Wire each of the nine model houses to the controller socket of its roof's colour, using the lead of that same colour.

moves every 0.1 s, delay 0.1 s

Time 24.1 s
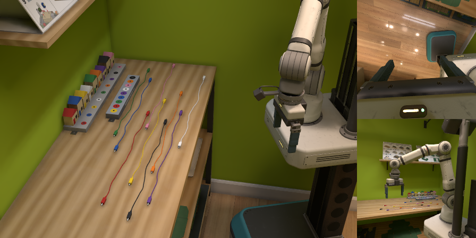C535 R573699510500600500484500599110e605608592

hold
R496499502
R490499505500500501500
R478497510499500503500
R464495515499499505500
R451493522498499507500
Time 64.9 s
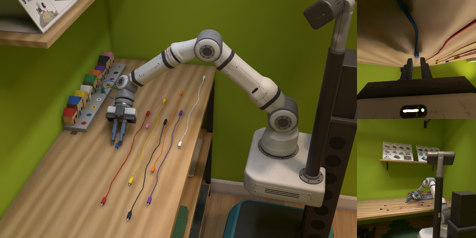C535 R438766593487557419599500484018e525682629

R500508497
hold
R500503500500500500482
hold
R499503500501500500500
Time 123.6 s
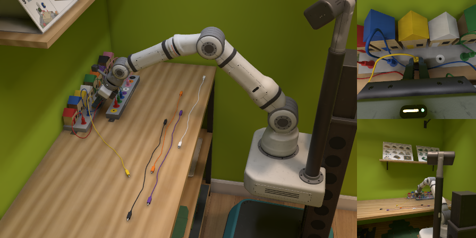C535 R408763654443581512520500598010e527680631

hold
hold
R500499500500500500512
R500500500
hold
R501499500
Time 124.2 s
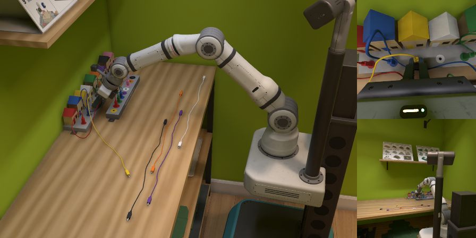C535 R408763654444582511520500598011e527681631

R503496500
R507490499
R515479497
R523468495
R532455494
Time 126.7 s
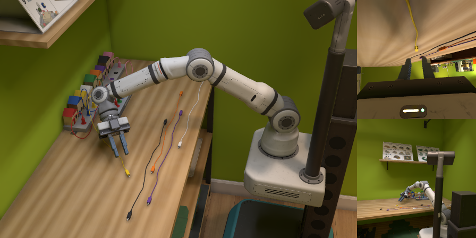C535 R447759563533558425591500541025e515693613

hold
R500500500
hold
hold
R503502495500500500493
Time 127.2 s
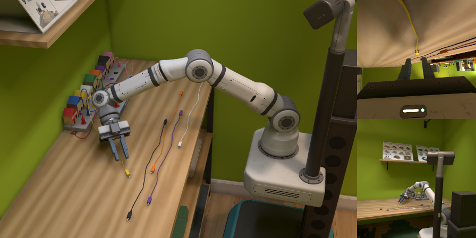C535 R447761563532557425592500540025e515693612

R506505489500501500500
R510508481500502500500
R511511478500502500500
R510514481500502500500
R506514487
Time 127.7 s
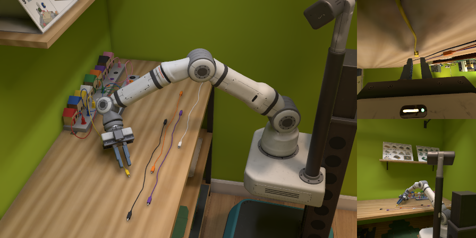C535 R451765555531557424593500538018e517691609

R503511494
R501508497
R501504499
hold
R501503499500500500482
hold
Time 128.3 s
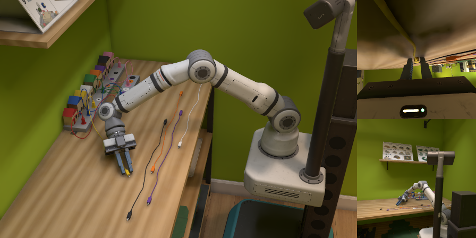C535 R452768553530557424593500537018e517692608

hold
hold
R499503499
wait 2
R499498499
R499493500501500501500
R499481505502499503500
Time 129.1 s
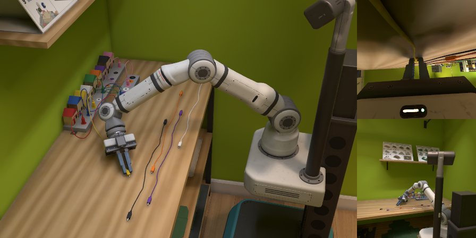C535 R452768553530557424593500537010e517692608

R498469513504497505500
R494461524508495509500
R490458535511492513500
R487456546515489518500
R484455553517487521500
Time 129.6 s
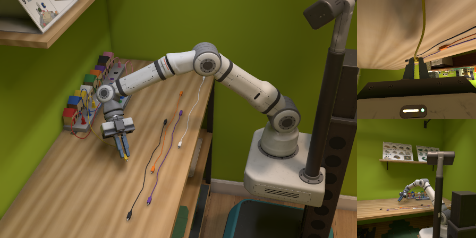C535 R450753561528568432590507543010e522684610

R482458556518486522500
R481463559519486522500
R479472563519487522500
R477478568519487522500
R475485571518486522500
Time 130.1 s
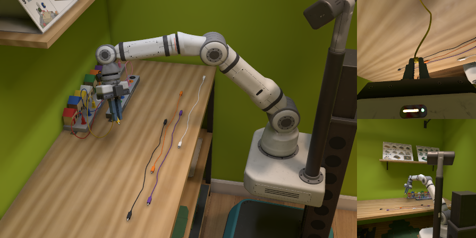C535 R441734590510592462572520567010e529677616

R474490572519486522500
R474491573519486523500
R474492572519486523500
R476496568519487523500
R479504559518487522500
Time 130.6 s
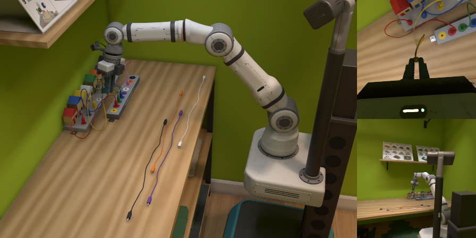C535 R429727626479597491545518588010e534673623

R488519544517487521500
R497534529516488520500
R508547513512491515500
R515551502508495510500
R516548498504497505500
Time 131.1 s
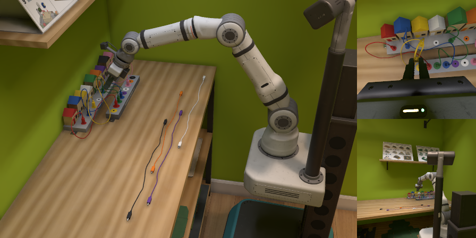C535 R425738646448585509522503598010e545665626

R513539497502499502500
R508526498
R503516499
hold
hold
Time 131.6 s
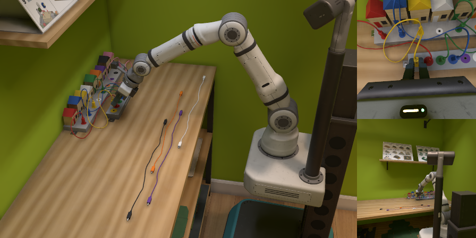C535 R430755645444582511520500598010e546665626

hold
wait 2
R500503499
R500505498
R500507498
R500505499
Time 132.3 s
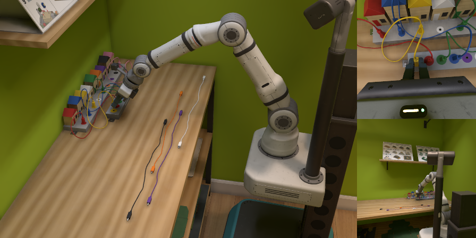C535 R430757645444582511520500598010e545665626

R500505500
R500506500
R500508500
R501509500
R501512500
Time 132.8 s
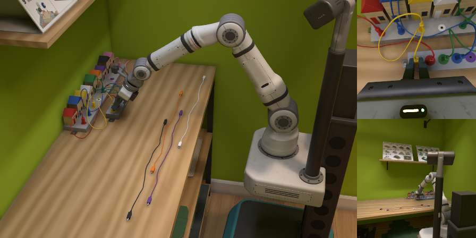C535 R430759644443582511520500598010e544666626

R500515500
R499517500
R499519500
R499517500
hold
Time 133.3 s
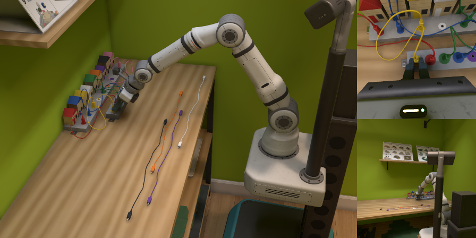C535 R430761644442581512520500598010e543666626

hold
R500510500
R500504499
R500501499
R500498499
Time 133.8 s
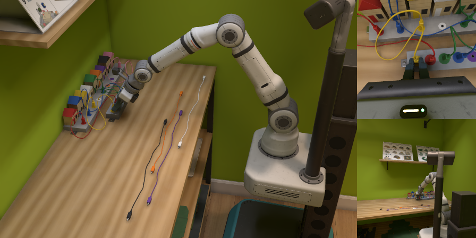C535 R430761645443581512520500598010e543666626

hold
hold
R500499499500500500512
hold
hold
R501499499
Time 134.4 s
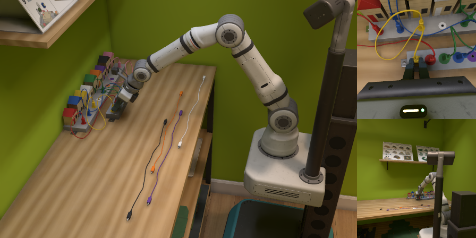C535 R430761644444582512520500598011e543666626

R504496500
R507491499
R514480498
R521470496500499500500
R529459495502497498500
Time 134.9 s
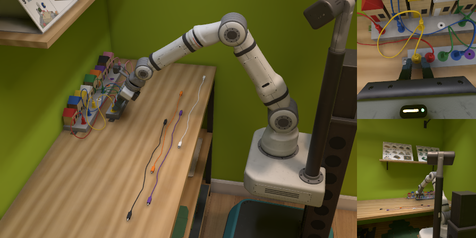C535 R433757644444582511520500598022e547664625

R534454494504495494503
R534457494508491488500
R533466493512486482500
R530480492516480476500
R529492489519476472500
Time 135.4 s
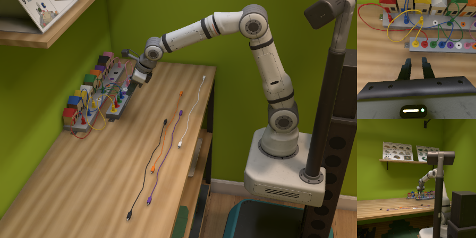C535 R448737641454588514507488599025e563656622

R528505486520475470500
R528514483521475469500
R527517482521475469500
R526517481520475470500
R526517481520475470500
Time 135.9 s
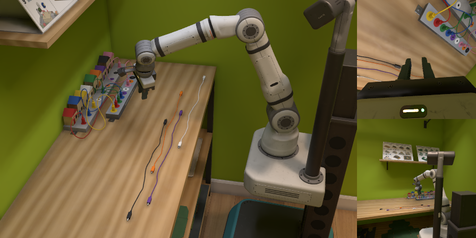C535 R462739633492594534454467582025e557658616

R527517482520475470500
R525516482520475470500
R523515483520476471500
R520518485518478474500
R518521488515482478500
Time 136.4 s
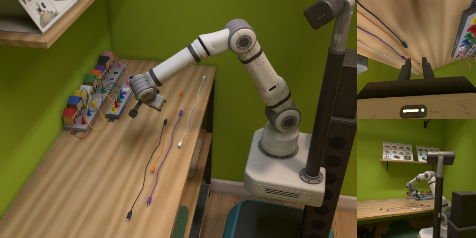C535 R475747624515574565411481542025e548663606

R513524494511487484500
R508525499507492490500
R504521502
R502515503
R501507502500500500500
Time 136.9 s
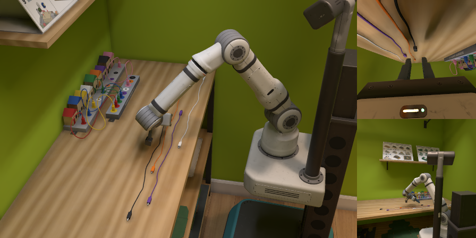C535 R481759621516557580402500520025e542669598

R500503501
hold
hold
R501502505500500500493
R502505510
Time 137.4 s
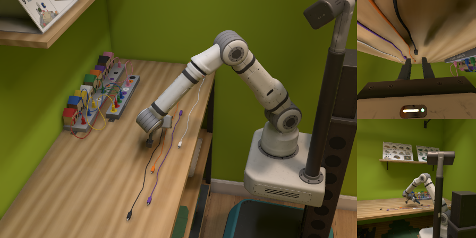C535 R481761622516557580402500520025e541669598

R504509519
R505512523499499500500
R504514520
R503514512
R501511505
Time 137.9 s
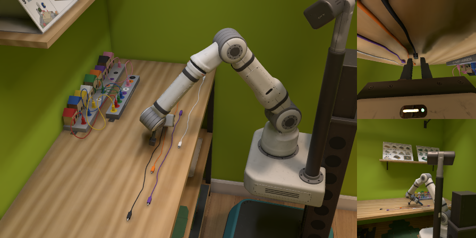C535 R483766631516558580402500519018e541669602

R500508502
R500504501
R500504501500500500482
hold
hold
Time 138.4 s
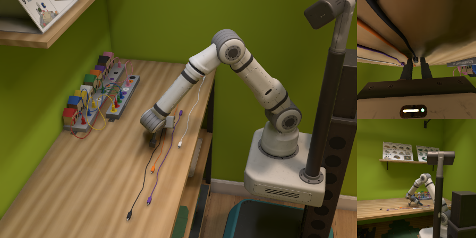C535 R483768631516557580402500519018e539670602

hold
hold
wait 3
R498499501
R498494502499500502500
R498484506498502504500
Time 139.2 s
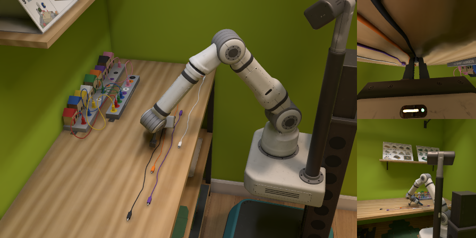C535 R483767631516557580402501519010e539670602

R498475512496505507500
R493470524492510512500
R489472536488515517500
R484474548483520523500
R481475556481523527500
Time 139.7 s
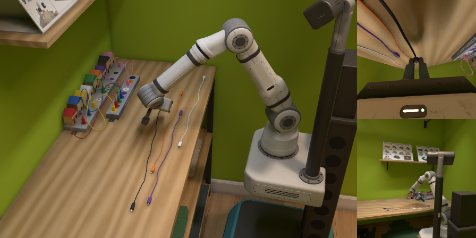C535 R480756643516571569408485536010e547664610

R479476559481525529500
R478477558481525529500
R478476557481524529500
R477475558481523528500
R476475559481524529500
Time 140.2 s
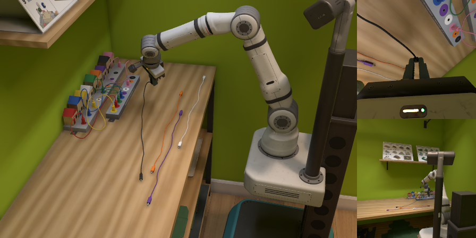C535 R469744672497593537446467578010e556659627

R474476560480525529500
R474479560480525529500
R474485558481524528500
R473500551483522527500
R472515541485519524500
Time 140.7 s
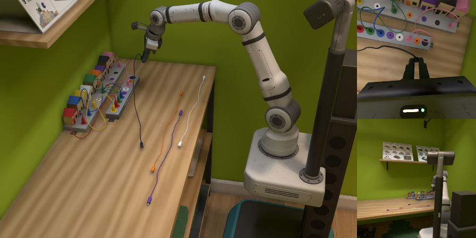C535 R457733702461591515499484599010e557661642

R472532527489514517500
R474542514492509511500
R480545505496505506500
R486539501
R492526499
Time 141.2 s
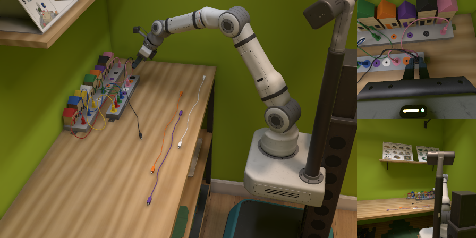C535 R445750713443582511520501598010e550669654

R496515499
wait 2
R500500499
hold
R500500500
R500501501
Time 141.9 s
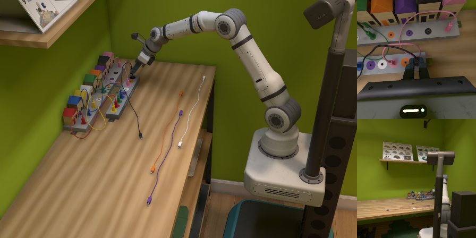C535 R444756713443582511520500598010e547672655

R501503502
R501506502
R500506501
R500506500
R500505499
